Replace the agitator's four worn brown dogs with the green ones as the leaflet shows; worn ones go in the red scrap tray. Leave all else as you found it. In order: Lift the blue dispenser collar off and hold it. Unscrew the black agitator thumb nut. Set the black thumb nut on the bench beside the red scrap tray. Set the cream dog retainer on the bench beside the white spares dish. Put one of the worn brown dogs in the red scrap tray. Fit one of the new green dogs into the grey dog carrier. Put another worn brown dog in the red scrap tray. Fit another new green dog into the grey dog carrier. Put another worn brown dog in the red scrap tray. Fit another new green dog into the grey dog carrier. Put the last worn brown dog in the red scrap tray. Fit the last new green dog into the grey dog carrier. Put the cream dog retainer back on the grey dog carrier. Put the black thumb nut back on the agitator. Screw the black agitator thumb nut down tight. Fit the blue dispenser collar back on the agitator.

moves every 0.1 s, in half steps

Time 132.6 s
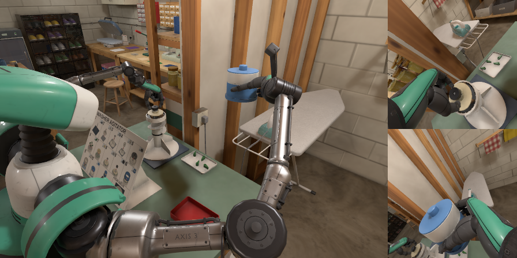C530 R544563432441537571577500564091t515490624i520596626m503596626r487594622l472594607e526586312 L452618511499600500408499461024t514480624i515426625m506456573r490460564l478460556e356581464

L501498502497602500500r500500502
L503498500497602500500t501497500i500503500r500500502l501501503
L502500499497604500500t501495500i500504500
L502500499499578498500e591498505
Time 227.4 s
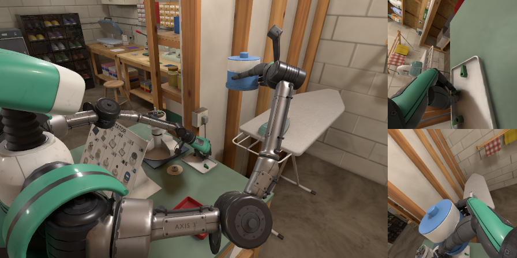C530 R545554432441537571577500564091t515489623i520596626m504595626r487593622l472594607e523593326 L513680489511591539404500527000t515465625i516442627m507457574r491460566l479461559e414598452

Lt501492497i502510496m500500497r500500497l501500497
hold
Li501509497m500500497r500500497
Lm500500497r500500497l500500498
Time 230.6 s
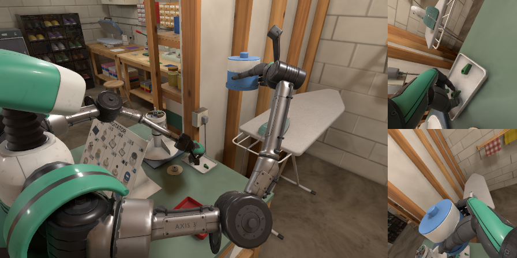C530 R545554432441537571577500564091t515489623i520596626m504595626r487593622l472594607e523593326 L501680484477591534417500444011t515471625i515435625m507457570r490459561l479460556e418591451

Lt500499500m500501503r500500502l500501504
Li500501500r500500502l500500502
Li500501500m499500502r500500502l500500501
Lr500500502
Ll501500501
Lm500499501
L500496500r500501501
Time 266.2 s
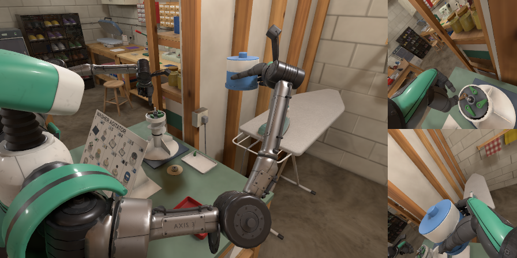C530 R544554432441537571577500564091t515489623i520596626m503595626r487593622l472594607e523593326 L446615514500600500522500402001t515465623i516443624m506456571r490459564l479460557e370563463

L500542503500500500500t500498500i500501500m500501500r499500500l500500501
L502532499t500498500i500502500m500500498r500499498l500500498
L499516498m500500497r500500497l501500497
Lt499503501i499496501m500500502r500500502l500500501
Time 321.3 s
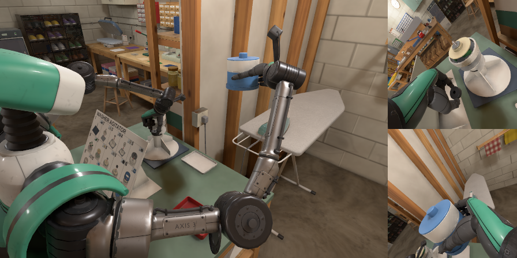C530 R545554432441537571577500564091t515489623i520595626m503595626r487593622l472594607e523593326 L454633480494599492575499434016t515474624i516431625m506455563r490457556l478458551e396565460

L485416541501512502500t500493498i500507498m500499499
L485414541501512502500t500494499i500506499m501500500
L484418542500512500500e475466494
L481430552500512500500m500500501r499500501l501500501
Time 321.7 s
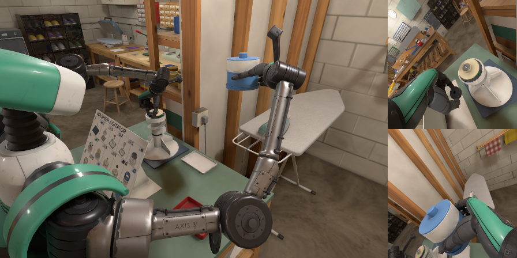C530 R545554432441537571577500564091t515489623i520595626m503595626r487593622l472594607e523593326 L451615489493599492569499427016t515474624i515431625m507455563r490457556l478458551e389559459

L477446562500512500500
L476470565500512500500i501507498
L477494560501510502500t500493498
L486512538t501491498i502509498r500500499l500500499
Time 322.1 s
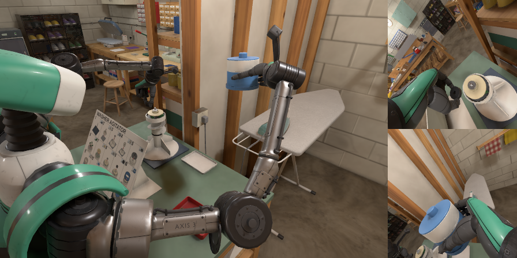C530 R544554432441537571577500564091t515489623i520595626m503595626r487593622l472594607e523594326 L446610502492599493563500422016t515474624i515431625m506455564r489457557l479458552e385558460

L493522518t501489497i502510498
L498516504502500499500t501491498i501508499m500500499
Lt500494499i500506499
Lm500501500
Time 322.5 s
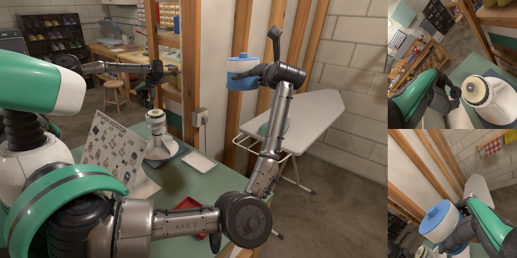C530 R545554432441537571577500564091t515489623i520595626m503595626r487593622l472594607e523594326 L446613504492599493563500422016t515474624i515431625m506455563r490457557l478458551e384559460

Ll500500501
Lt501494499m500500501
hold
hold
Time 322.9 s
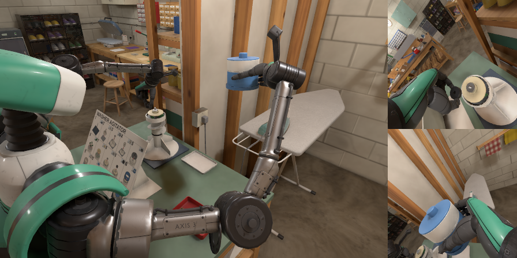C530 R545554432441537571577500564091t515489623i520595626m503595626r487593622l472594607e523594326 L446613504492599493563500422016t515474624i515431625m506455564r490457557l478458552e384559460

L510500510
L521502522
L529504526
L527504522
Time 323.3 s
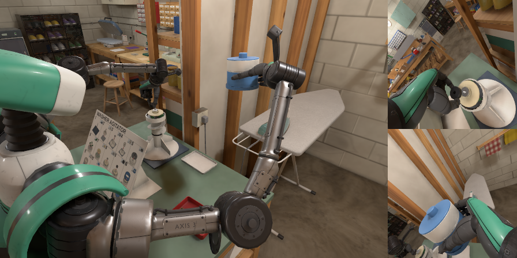C530 R545554432441537571577500564091t515489623i520595626m503595626r487593622l472594607e523594326 L450613508492599493563500422016t515474624i515431625m506455564r490457557l478458552e390560460

L516506515e525500494
L506506508
L500506500r500500501
L499508498t500494499
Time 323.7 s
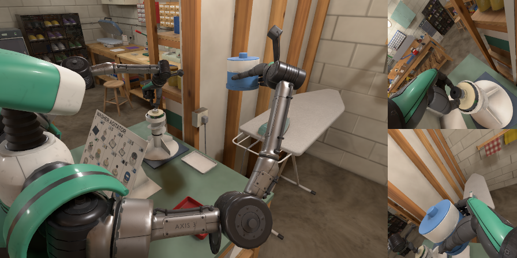C530 R545554432441537571577500564091t515489623i520595626m503595626r487593622l472594607e523593326 L452615510492599493563500422016t515474624i515431625m506455564r490457557l478458552e393561459

hold
L500502500
hold
hold
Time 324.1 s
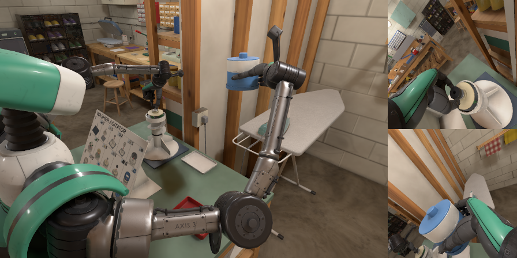C530 R545554432441537571577500564091t515489623i520595626m503595626r487593622l472594607e523593326 L452616510492599494563500422016t515474624i515431625m506455564r490457558l478458552e393561459

hold
hold
L499502498504500495500
L497504500506500491500
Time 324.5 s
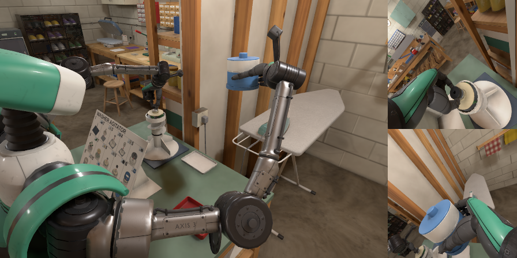C530 R545554432441537571577500564091t515489623i520595626m503595626r487593622l472594607e523593326 L452616510494600495563500422016t515474624i515431625m506455564r490457558l478458552e392561459

L496504498507500490500
L498504497508508491500
L498502501505546494500
L500502503500588497500
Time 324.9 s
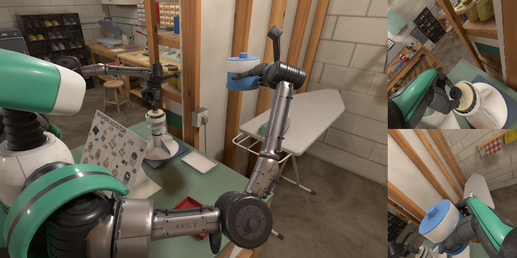C530 R545554432441537571577500564091t515489623i520595626m503595626r487593622l472594607e523593326 L452617510499600500551500414016t515474624i514431625m506455564r490457558l478458552e384561461

L498500501499608498500e394504509
L498500501499612498500
L500500500499610498500t500493498i502508498
L502500499500610500500t500492498i502510498r500500499l501500499
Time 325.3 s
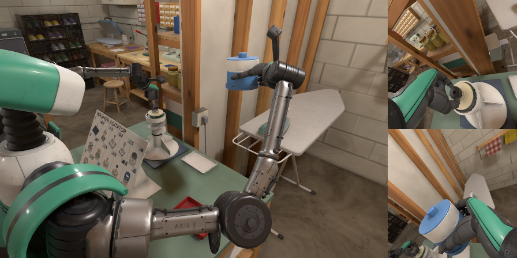C530 R544554432441537571577500564091t515489623i520595626m503595626r487593622l472594607e523593326 L451617510500600499462499408016t515473624i515430625m506455564r490457558l478458552e362565462

L500500497500604500500t500490497i502511497m500500499e443532497
L499500498499596498500t501489497i502513497
L500500497497594500500t502488497i503515496r500500499
L500500497497594500500t502487497i503517496
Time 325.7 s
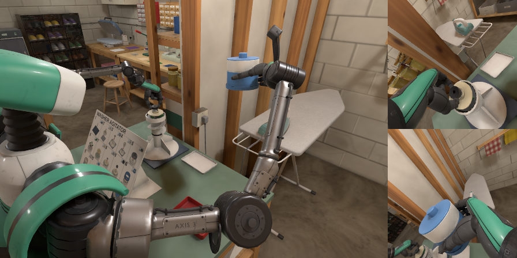C530 R545554432441537571577500564091t515489623i520595626m503595626r487593622l472594607e523594326 L451617511499600500410499457015t514472624i515430625m506455563r490457556l478458551e355571463

L500498497499594498500
Re500498500 L499498496497600500500e555534517
L499500496498604501500
L499500496497598500500
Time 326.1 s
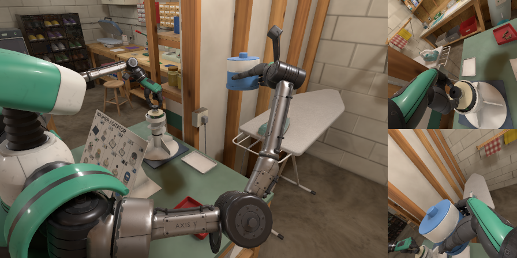C530 R545554432441537571577500564091t515489623i520595626m503595626r487593622l472594607e523593326 L452617512500600501404500529015t514472624i515430625m506455563r490457556l478458551e366577466

L499500496498590501500
Lt501494498i501509498
L496500495498480501500t501500500i500500501
L494498495498430501500t501500500i500498500e407490502
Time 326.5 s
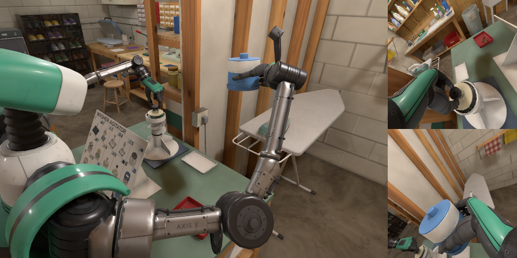C530 R545554432441537571577501564091t515489623i520595626m503595626r487593622l472594607e523593326 L452617511500600500409500542017t512474624i515430626m506455563r490457556l478458551e376578466

L492498496500408500500t501500500i500497500
L495500496501398502500t501501500i500498499
L499502496502398499500t500503500i500498500
L502500499502402499500
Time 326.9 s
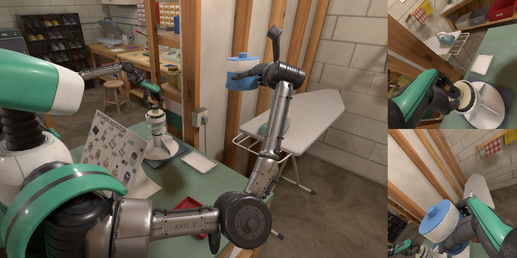C530 R544554432441537571577500564091t515489623i520595626m503595626r487593622l472594607e523593326 L451617510499600500404499470020t513476624i515426625m506455563r490457556l478458551e357576464

L502498499502404499500i500499500
L500498497502404499500t500503500i500501500m500501502r500501502l500501501e495474494
L499498498502402499500t501503500m500501506l501502503
L502498499502396499500m500502507r500502506l501502506
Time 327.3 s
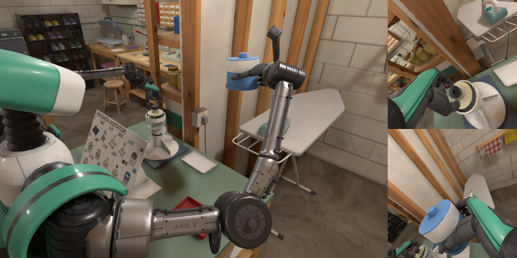C530 R544554432441537571577500564091t515489623i520595626m503595626r487593622l472594607e523594326 L451617510500600499448499414023t514479624i515426625m506456567r490458558l479460553e356571463

L503498498503392500500m500501507r500500504
L502498499503390500500m500500505r500501503l500501503e587468503
L502498499501388502500t501497500i500504500m500499504r500501505l500500503
L502498499501388502500t501496500i500505500
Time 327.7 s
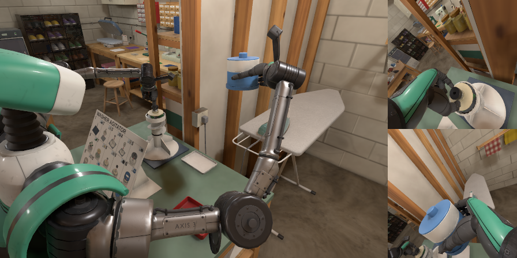C530 R545554432441537571577500564091t515489623i520595626m503595626r487593622l472594607e523593326 L452617510501600499518499402022t514479624i515427625m506457573r490460563l479461557e372566464

L503500498501410502500i500505500
L500500497500490503500t500496500i500506500l500500501e515494496
L497500500500568503500t500501500i500502499
L493500498500604500500t500496499i501508498r500499499
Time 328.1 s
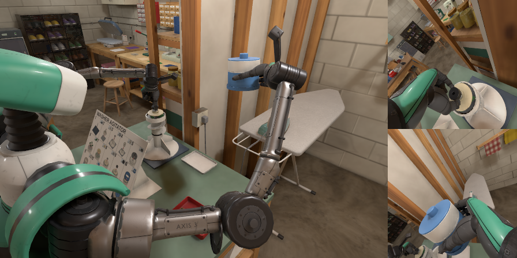C530 R545554432441537571577500564091t515489623i520595626m503595626r487593622l472594607e523593326 L452617510500600499521500402018t515476624i515430625m506456574r490460566l478461559e377565463

L493498498500612500500t501489498i502512497m500500497r500500497l501500497
L499498498500612500500t501485497i503516496e410522497
L503500498500612500500i503516496m500500497r500500497
L502500496500606500500i502517496m500500497r500500497l501500498
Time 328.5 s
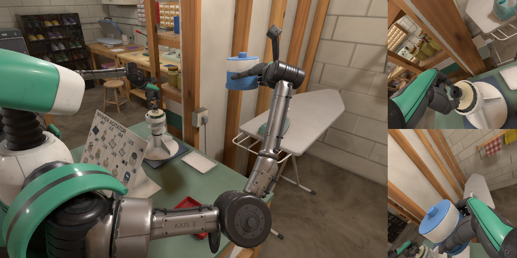C530 R544554432441537571577500564091t515489623i520595626m503595626r487593622l472594607e523593326 L451617511499600500442499419014t515473624i515431625m506456571r490460563l479461557e358570463

L502500496499600498500m500500497r500500497l501500498
L501498494499598498500m500500497r500500497l500500498
L501498494499596498500m500500497r500500497l500500498
L501500494497598500500
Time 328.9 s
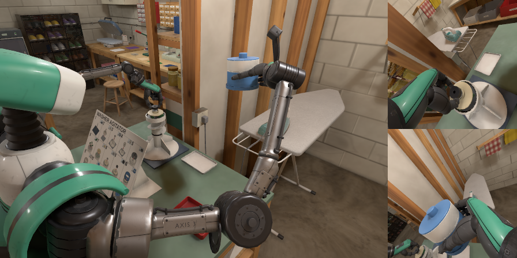C530 R545554432441537571577500564091t515489623i520595626m503595626r487593622l472594607e523593326 L451617511499600501405500468014t514472624i514430626m507456567r490460560l479461554e356575464

L501500494497604500500t503489497m500500497r500499497l500499498
L501500494497606500500
L499498496497598500500
L498500494497586500500t502490497i502515496m500499498r500499499l500499499
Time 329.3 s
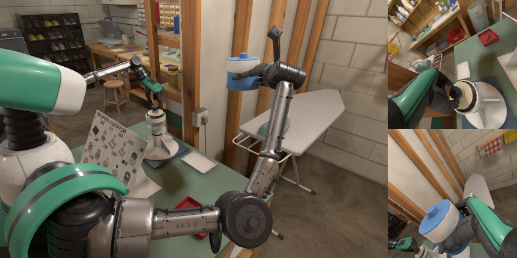C530 R545554432441537571577500564091t515489623i520595626m503595626r487593622l472594607e523593326 L452617512500600501412500548014t514473624i514431626m507456564r490459557l479460552e373578466

L497500492498530501500t501496499i501506499m500499500
L495498494498462501500t499500500i500499500m500500501r500500501l500500501
L491498494500422500500t501500500i500497500r500501501l500501501e397496502
L491500494500404500500t502500500i500497500e392488493
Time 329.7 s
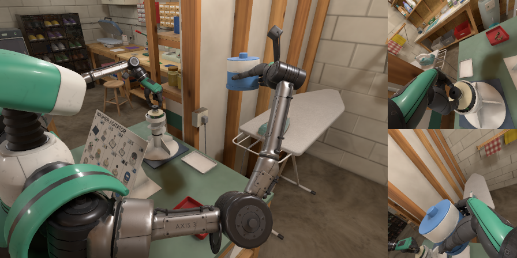C530 R544554432441537571577500564091t515489623i520595626m503595626r487593622l472594607e523593326 L451617511499600500402499520018t513474624i514428626m507456565r491460558l478460553e369578466

L496500495500398500500t502502500i500498500
L502500499500398497500t500504500i500498500
L502500499500400497500t500503500
L499498498502402499500t500502500
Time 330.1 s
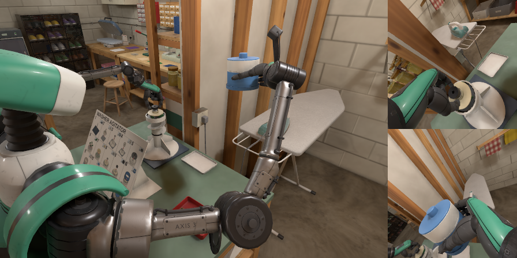C530 R545554432441537571577500564091t515489623i520595626m503595626r487593622l472594607e523593326 L451617510500600499415499448022t514477624i514425626m507456565r491460558l478460553e355576463

L499498498502404499500t500502500i500501500m500501504r500500502l500500502e506478498
L502498499502400499500m500500506r499499505l500500503
L502498499501394502500t501502501m500500506l501501503
L503500498501390502500m500500505r500500504l500500502e579470506
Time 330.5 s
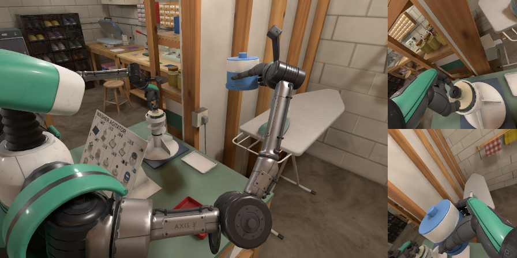C530 R544554432441537571577500564091t515489623i520595626m503595626r487593622l472594607e523593326 L451617510501600499474499403023t514479624i514426626m507456571r490459562l478461556e360571464

L503498500501388502500m500500502r500501503l500500502
L503496500501388502500t500495500i500507500m500500503r500501503l501500504
L502500499501388502500t500494500e613488491
L500500497501412502500t500494500i500507500
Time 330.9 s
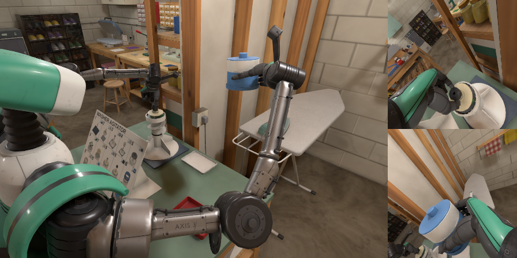C530 R545554432441537571577500564091t515489623i520595626m503595626r487593622l472594607e523593326 L452617511501600500553500415018t514476625i514430626m507457574r490460566l479461559e380567464

L499498496500458503500t500499500i500503500
Lt502494498i502509498m500500499l500500499
L499498498t503488497i503515496m500500497r500500497l500500497
Lt502491498i501511497
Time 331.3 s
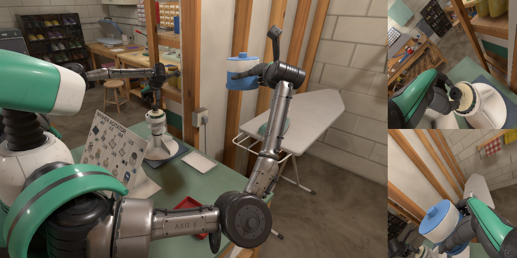C530 R544554432441537571577500564091t515489623i520595626m503595626r487593622l472594607e523593326 L452617510500600500561500421016t514475624i516432626m507457572r490460564l479461558e386567463

Lt502493499i501508498m500500497r500500497
L502498499500524500500m500500497r500500497l501500498
L499498498500568500500i501508498m500500497l501499498
L497498500500600500500t501492498i501511497m500500497r500500497l501499498e403506510
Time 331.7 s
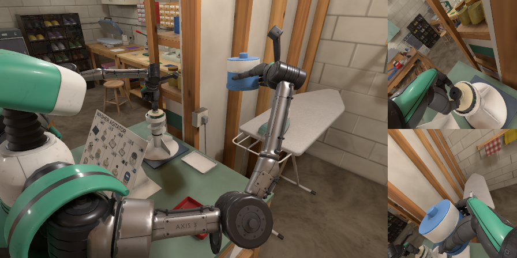C530 R545554432441537571577500564091t515489623i520595626m503595626r487593622l472594607e523593326 L452617510500600500541500409016t515475624i515431626m507457569r490460561l479460556e379567464

L497500500500610500500t501494499i501509498m500500497r500500497l500500498
L497500500500610500500t500493498i501510498m500500497r500499497l500500498e402520498
L499500498499610498500t500491498i502511497m500500497l500500498
L499500498499608498500t499490498i502513497m500500497r500499498l500499498
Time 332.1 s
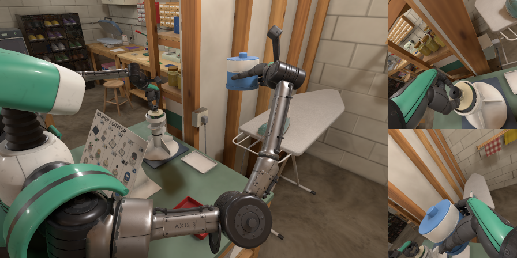C530 R545554432441537571577500564091t515489623i520595626m503595626r487593622l472594607e523593326 L451617511499600500451500413016t516474624i514431625m507456565r490460558l479460553e360571464

L498500497499602498500t500489497i503516496m500499498r500499498e458518494
L498500497499598498500t500488497i503518495m500499498
L498500497497596500500t500487497i503519495r500499499l500499499
L498500497497596500500r500498499
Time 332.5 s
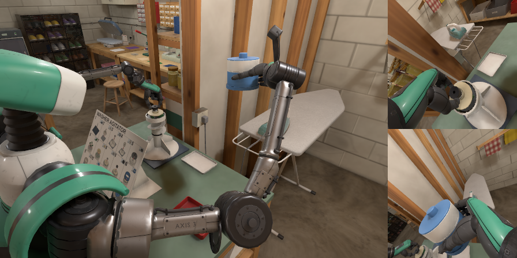C530 R545554432441537571577500564091t515489623i520595626m503595626r487593622l472594607e523593326 L451617511499600501405500468015t515473624i514430626m507455563r490459557l478459551e355575463

L498498497497602500500t501488497
L498498497497608500500
L498500497497602500500
L498500497498592501500
